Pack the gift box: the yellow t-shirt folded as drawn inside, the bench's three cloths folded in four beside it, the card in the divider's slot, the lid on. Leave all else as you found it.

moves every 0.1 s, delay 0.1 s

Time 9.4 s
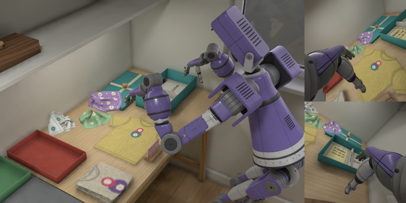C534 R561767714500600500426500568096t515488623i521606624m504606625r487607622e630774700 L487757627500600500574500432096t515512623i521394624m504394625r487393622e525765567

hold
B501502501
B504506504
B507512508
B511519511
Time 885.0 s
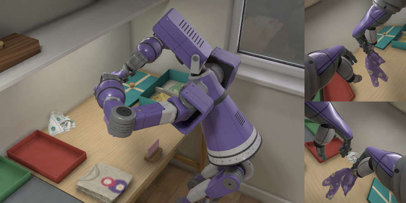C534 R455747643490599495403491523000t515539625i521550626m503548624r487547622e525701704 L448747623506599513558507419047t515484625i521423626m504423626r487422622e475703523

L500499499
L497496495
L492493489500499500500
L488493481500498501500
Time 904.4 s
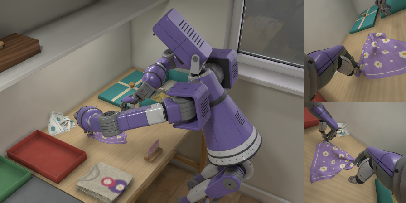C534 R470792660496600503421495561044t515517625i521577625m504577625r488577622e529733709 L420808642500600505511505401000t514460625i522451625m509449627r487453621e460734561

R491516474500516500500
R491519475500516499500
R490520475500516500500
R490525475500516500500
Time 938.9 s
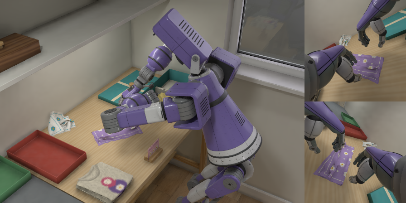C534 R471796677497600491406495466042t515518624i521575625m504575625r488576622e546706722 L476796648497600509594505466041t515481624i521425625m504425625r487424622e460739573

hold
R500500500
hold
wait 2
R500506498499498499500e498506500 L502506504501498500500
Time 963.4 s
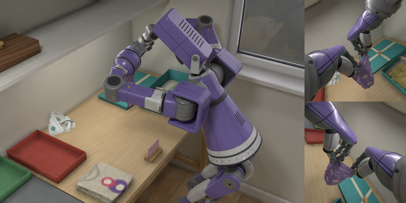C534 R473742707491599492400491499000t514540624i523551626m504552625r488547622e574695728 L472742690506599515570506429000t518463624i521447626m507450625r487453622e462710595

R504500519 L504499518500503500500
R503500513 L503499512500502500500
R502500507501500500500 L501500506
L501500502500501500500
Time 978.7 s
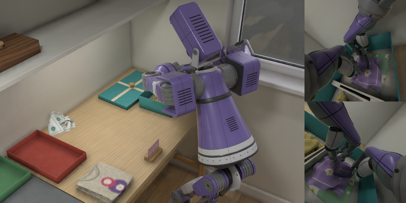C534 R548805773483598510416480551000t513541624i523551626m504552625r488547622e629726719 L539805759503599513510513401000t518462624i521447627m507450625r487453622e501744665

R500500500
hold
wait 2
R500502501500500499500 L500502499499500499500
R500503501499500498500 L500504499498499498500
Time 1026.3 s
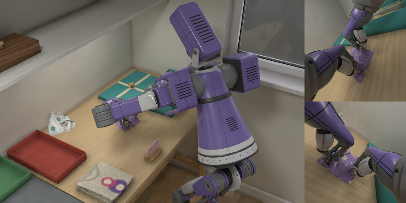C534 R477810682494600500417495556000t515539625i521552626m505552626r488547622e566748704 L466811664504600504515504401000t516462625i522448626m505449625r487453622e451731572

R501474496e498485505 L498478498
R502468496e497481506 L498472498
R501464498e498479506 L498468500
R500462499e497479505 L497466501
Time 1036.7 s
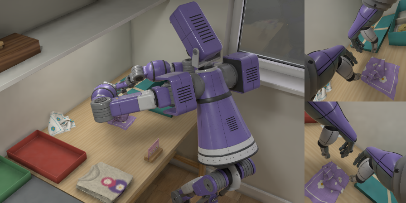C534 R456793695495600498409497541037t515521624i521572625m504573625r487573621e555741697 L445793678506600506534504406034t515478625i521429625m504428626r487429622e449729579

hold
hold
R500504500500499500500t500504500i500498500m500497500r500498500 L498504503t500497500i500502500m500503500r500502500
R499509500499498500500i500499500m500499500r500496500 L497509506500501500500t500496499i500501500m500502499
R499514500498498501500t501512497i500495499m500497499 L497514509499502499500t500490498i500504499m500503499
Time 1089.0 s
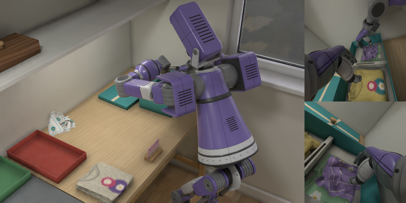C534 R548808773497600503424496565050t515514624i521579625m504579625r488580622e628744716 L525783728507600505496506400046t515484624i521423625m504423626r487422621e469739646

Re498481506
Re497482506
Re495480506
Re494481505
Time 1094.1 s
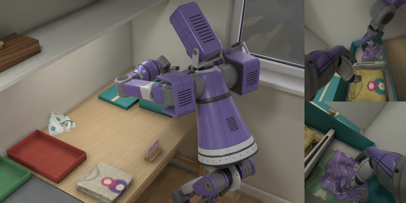C534 R551815769499600501429499571077t515502625i521591626m504597625r488591622e624729720 L525783728507600505496506400046t515484624i521423625m504423626r487422621e469739646

R501501498t501520498i500491500m500493500r500498500
R501501498i500492499m500491499r500493500
Rt500504498i500491498m500489499r500487500
Rt500500499i500493499r500485500
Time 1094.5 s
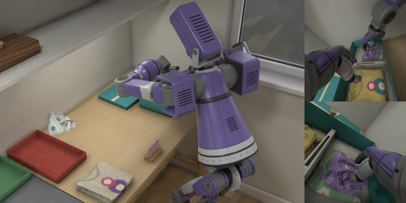C534 R551815768499600501429498571040t516526624i521578626m504585625r488586622e626729720 L525783729507600505496506400046t515484624i521423625m504423626r487422621e469739646

Rt500498500m500494500r500489500
Rm500497500r500493499
Rt500497501r500496499
Rm500499500r500497500
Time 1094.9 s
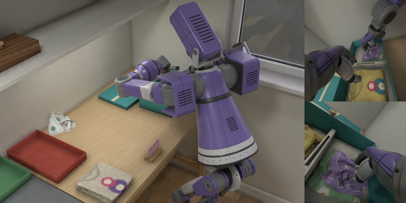C534 R551815768499600501429498571035t516525623i521572625m504577625r488573622e626729720 L525783729507600505496506400046t515484624i521423625m504423626r487422621e469739646

Rm500499500
Rr500498500
R500497500t499498500i500501500r500499500
R500492500t499496500i500502500r500503500
R500486500t500494500i500504500m500501500r500506500
R499479501r500507500e504486500
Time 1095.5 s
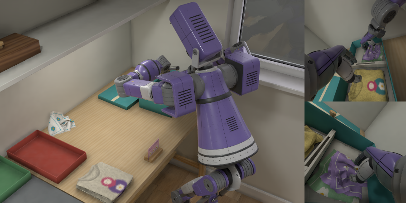C534 R551813768499600501429498571037t515522624i521573625m504576625r488571622e626728720 L525783729507600505496506400046t515484624i521423625m504423626r487422621e469739646

R498476501500498500500e502484501
R497475501500496500500e503484500
R497476500500495500500e503486500
R496475500500495501500
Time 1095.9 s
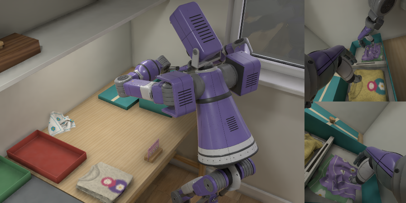C534 R551804769499600502428498569044t515518624i521576625m504577625r488577622e628722720 L525783728507600505496506400046t515484624i521423625m504423626r487422621e469739646

R495475500500494501500
R493475499500494500500
R492475499500494500500
R491476499500495500500
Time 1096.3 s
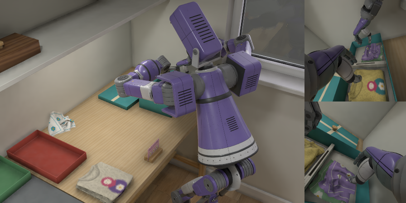C534 R548794769498600502422497563044t515518624i521576625m504577625r488577622e629717720 L525783729507600505496506400046t515484624i521423625m504423626r487422621e469739646

R493479499500496501500
R494486499500497500500
R497492500500498500500
hold
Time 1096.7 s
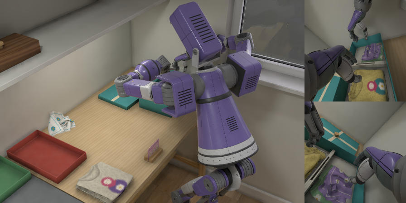C534 R546785768497600502419497558044t515518624i521576625m504577625r488577622e629715720 L525783729507600505496506400046t515484624i521423625m504423626r487422621e469739646

hold
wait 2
R500500499 L499499499
R498498497 L492497494500498500500
R495495494e498493500 L482494488500496501500
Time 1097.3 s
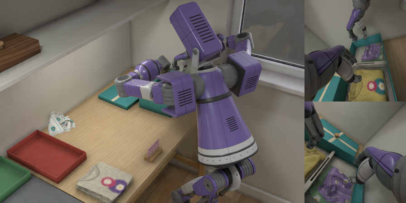C534 R545784768497600502418497557044t515518624i521576625m504577625r488577622e629714720 L525783728507600505496506400046t515484624i521423625m504423626r487422621e469739646

R492492490 L471491481500494501500
R491491488 L465488476500493501500
R491491487 L460488472500491501500
R490490486 L458488471500491501500e476490463
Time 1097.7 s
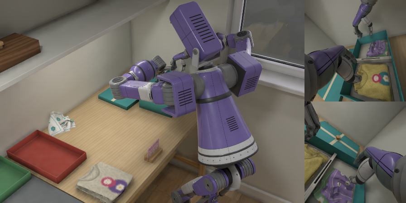C534 R542782765497600502418497557044t515518624i521576625m504577625r488577622e628712720 L514780721505600506504506400046t515484624i521423625m504423626r487422621e462737637

R489491486 L457489470500491501500e478489461
R489492486 L456491470500491501500e480489459
R490494487 L457495471500491501500
R490495487 L457498473500490501500
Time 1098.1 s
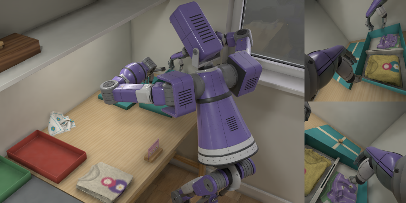C534 R538778759497600502418497557044t515518624i521576625m504577625r488577622e627710720 L496775709503600508517507402046t515484624i521423625m504423626r487422621e453734621

R490496487 L456500472500489502500
R490497488500501500500 L456500472501488502500
R490497488 L456501472501488502500
R490497489501501501500 L456501473501488501500e497490462
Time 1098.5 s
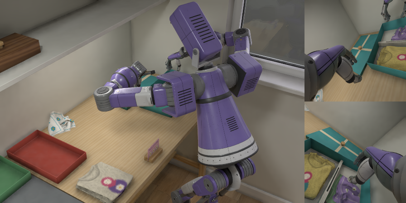C534 R534776754497600502418497558044t515518624i521576625m504577625r488577622e625709720 L478775697500600509532508406046t515484624i521423625m504423626r487422621e448732603

R490497489e493496501 L454502472500488501500
R491498489e492496501 L455502472501488502500
R490498488500501500500e492497501 L454503472501488502500
R491499488e493498501 L455503473501488502500
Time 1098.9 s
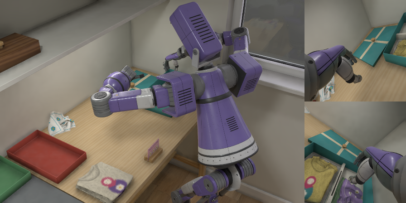C534 R530775750496600503419495559044t515518624i521576625m504577625r488577622e623707720 L462775687497599510546510412046t515484624i521423625m504423626r487422621e448728587

R490499487 L455503473501488501500
R490500487500501500500 L455503473500488501500
R489499486 L455503473501488502500
R488499485500501501500 L454504473501488502500
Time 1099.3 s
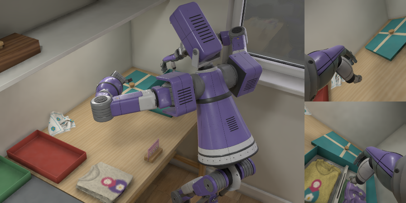C534 R526775744496600503420495560044t515518624i521576625m504577625r488577622e620707721 L441776674493599510562512422046t515484624i521423625m504423626r487422621e450725575

R488500484500501500500 L456505473501488501500
R487501483500502500500 L456506474501488501500
R486500481500502500500 L455509473501487502500
R486500481500502500500 L456511474500487502500
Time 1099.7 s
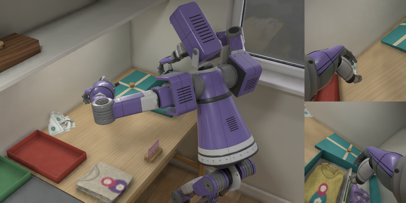C534 R521775737496600503421495561044t515518624i521576625m504577625r488577622e615707721 L422778663489599510574515434046t515484624i521423625m504423626r487422621e452722567

R487500482500502500500e483496500 L460511476500489501500
R487500483 L463510479501490501500
R490500487500501500500 L472508484501492501500
R493501490 L481507488500494501500
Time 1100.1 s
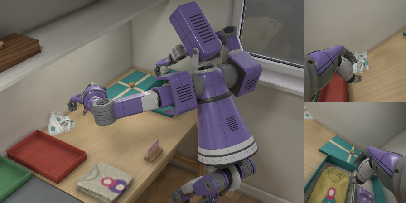C534 R516774730496600504423495563044t515518624i521576625m504577625r488577622e609706722 L406782654487599509583516446046t515484624i521423625m504423626r487422621e453722565

R497500495500501500500 L490503494
hold
L500500500
R500500500
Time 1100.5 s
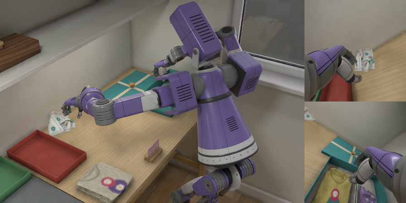C534 R513775727496600504424495564044t515518624i521576625m504577625r488577622e606707722 L399784649485599508586517452046t515484624i521423625m504423626r487422621e453722565

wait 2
L495502501500499500500t500495500i500504500m500506499r500505500
L489505502500498499500
L484508504499497499500i500505500r500505500
L481510504499496498500t500497500i500504500m500502500r500503500
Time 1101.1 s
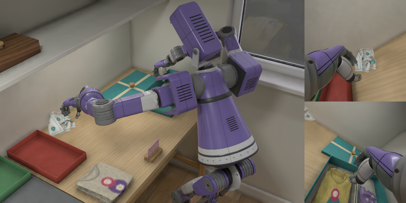C534 R513774727496600503424495564044t515518624i521576625m504577625r488577622e606707722 L396786650486599508587516454038t515480624i521427625m504428625r487427621e453723566

L480512504499495498500t500501500i500499500m500499500
L480514504500495498500t500494500i500502500m500502500
L482515504499495499500t500499500i500501500m500501500
L484516504499495499500t500497500i500502500e495507520
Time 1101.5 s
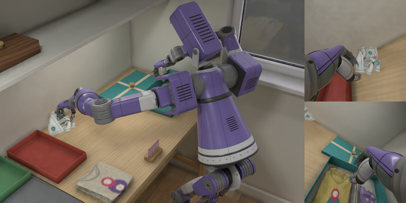C534 R513774727496600503424495564044t515518624i521576625m504577625r488577622e606707722 L388791652488599506590513459033t515477624i521429625m504429625r487429621e451727573

L486517503499495499500t501491498i500506499m500503499
L487517503499495499500t500498500i500501500m499500500
L489519502499496498500t500502501i500499501m500499501
L490521502499496498500t499505501i500497501
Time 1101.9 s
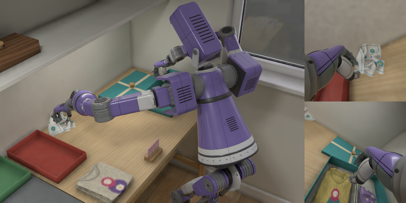C534 R513774727496600503424495564044t515518624i521576625m504577625r488577622e606707722 L383797653490599504593511465025t516471623i521433625m504431624r487429621e449730581

L492522502500496499500
L494523502500497499500
L496522501499498499500
L498518500
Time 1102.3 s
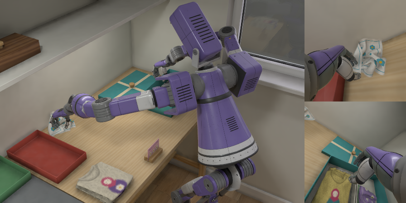C534 R513774727496600503424495564044t515518624i521576625m504577625r488577622e606707722 L379807653493600503595508470032t515476624i521430626m504429626r487429621e449735588

L500515500500499500500
L500511500
L500506500
hold
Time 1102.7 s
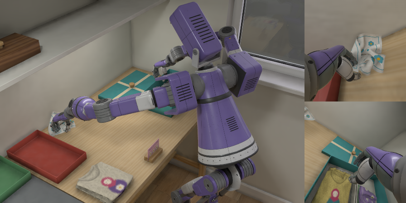C534 R513774727496600503424495564044t515518624i521576625m504577625r488577622e606707722 L379813654493600502596507471032t515476624i521430626m504429626r487429621e449738591

L500500500
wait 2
L500500500501500502500
L500499499502500505500
L501499498503500509500
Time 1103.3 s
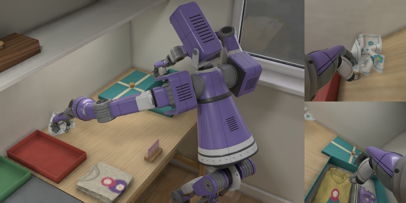C534 R513775727496600503424495564044t515518624i521576625m504577625r488577622e606707722 L379814654493600502595507471032t515476624i521430626m504429626r487429621e450738591

L502499498503500511500
L502500498504500512500
L502500499504500512500
L502500499503500510500
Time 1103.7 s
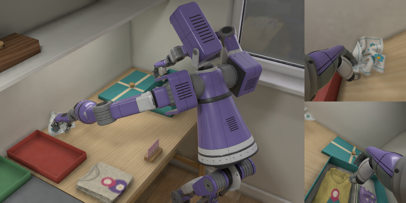C534 R513774727496600503424495564044t515518624i521576625m504577625r488577622e606707722 L379813653478597507593523472032t515476624i521430626m504429626r487429621e450739586

L501499499502500507500
hold
L500500500500500501500
hold
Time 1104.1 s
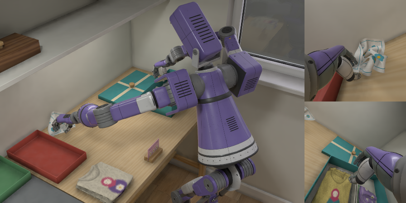C534 R513774727496600503424495564044t515518624i521576625m504577625r488577622e606707722 L379813653468594510590534473032t515476624i521430626m504429626r487429621e451740584

L501501500
hold
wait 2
L499501500
L498502500
